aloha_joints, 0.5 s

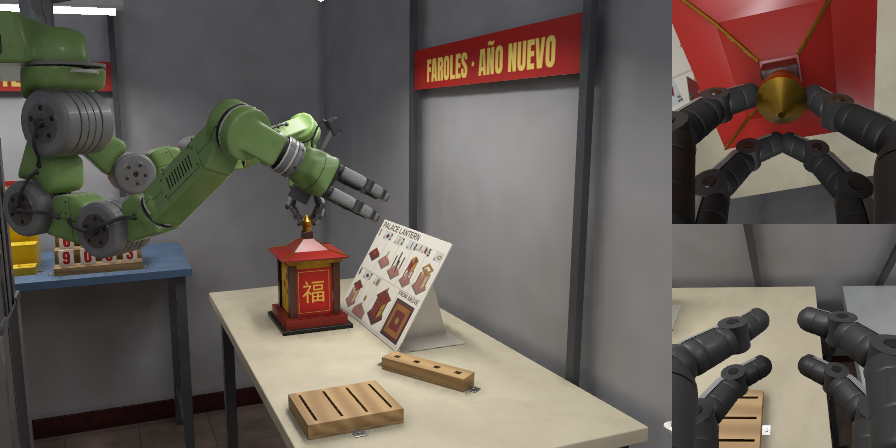R joints 45 -28 96 61 68 -97 85, 547 -447 435, 87 0 -50, 0 -100 0, 18, tips 18 -17 147, 18 17 146, -18 17 146, -18 -17 147. L joints 9 43 47 17 52 -137 27, 661 289 292, 0 0 -100, -96 27 0, 25, tips 18 18 146, 18 -22 146, -18 -5 145, -18 4 145. Torso joints 789. Base. Camera 136 -1402 576, 34 93 -17, 94 -34 -2
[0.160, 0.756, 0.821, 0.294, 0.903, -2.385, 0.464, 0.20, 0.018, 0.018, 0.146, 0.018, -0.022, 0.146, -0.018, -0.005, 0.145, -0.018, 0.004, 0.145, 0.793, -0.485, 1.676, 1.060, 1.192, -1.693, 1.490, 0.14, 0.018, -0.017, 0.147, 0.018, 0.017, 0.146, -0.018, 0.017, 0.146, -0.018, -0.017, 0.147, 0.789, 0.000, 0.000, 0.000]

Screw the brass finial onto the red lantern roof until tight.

[0.135, 0.843, 0.616, 0.443, 0.948, -2.452, -0.406, 0.08, 0.018, -0.013, 0.128, 0.018, 0.022, 0.120, -0.018, 0.034, 0.114, -0.018, -0.035, 0.113, 0.793, -0.485, 1.676, 1.061, 1.193, -1.694, 1.489, 0.14, 0.018, -0.017, 0.147, 0.018, 0.017, 0.146, -0.018, 0.017, 0.146, -0.018, -0.017, 0.147, 0.790, 0.000, 0.000, 0.000]
